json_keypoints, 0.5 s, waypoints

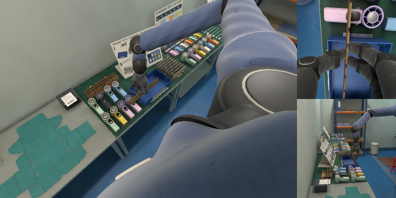R 591 -389 935, 3 -1 -100, 100 9 3, 0, tips 0 -9 176, 15 10 177, -15 10 177. Base. Camera 111 -55 1719, 43 -35 -83, -64 -77 0
{"arm": {"points": [587.2, -387.8, 1055.4, 581.0, -389.6, 935.1, 600.9, -387.7, 935.7], "thumb": [0.0, -9.5, 175.7], "index": [15.2, 10.0, 177.2], "middle": [-15.2, 10.0, 177.2]}, "base": [0.0, 0.0, 0.000]}

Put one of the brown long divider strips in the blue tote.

{"arm": {"points": [565.3, -452.4, 1051.7, 558.8, -454.5, 931.4, 578.7, -452.6, 932.0], "thumb": [0.0, 11.3, 164.4], "index": [15.2, -5.6, 169.6], "middle": [-15.2, -5.6, 169.7]}}
